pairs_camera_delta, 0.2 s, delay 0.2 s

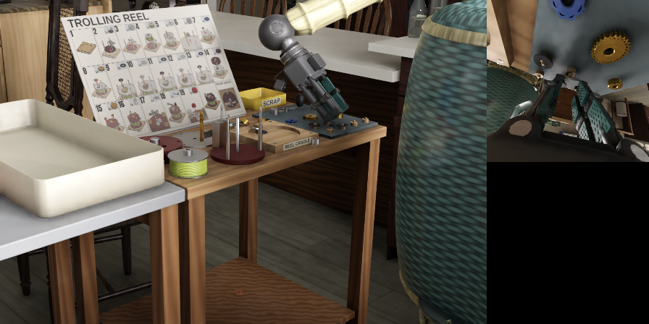R 213 -125 1676, 58 81 -9, 52 -28 80, 27. Camera 473, 1 -95 -33

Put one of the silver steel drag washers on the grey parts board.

position x=+0 y=+6 z=+2 grip=-3
